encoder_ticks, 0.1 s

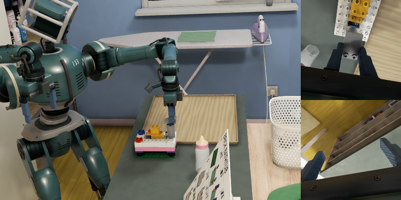R joints -31 139 51 93 130 -94 18, 433 -250 325, 1 0 -100, -35 94 -1, 110. L joints 103 43 -97 85 -81 93 -95, 521 243 160, 0 0 -100, -69 72 0, 30. Torso joints 368. Base. Camera 1776 -778 945, -74 54 -40, 62 78 -7
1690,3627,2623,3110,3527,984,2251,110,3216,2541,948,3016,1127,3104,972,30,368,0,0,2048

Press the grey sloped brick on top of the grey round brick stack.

1690,3627,2623,3110,3527,984,2251,110,3214,2544,949,3032,1126,3101,985,19,368,0,0,2048
